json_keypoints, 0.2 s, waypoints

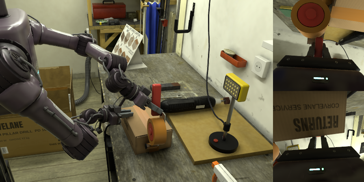R 498 110 116, 97 15 -21, -15 99 0, 15. L 555 -80 243, 76 -19 -62, 13 98 -14, 22. Base. Camera 191 -799 765, 31 82 -48, 94 -34 1
{"right": {"points": [381.8, 92.0, 141.5, 500.4, 92.9, 116.1, 495.0, 127.5, 116.2]}, "left": {"points": [463.5, -57.7, 317.8, 557.6, -59.8, 240.5, 552.3, -101.1, 246.5]}, "base": [0.0, 0.0, 0.000]}

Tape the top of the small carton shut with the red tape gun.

{"right": {"points": [382.1, 90.6, 132.4, 499.6, 91.0, 102.2, 494.1, 125.6, 101.8]}, "left": {"points": [465.7, -62.3, 327.8, 559.0, -66.9, 251.8, 557.3, -87.5, 253.7]}}
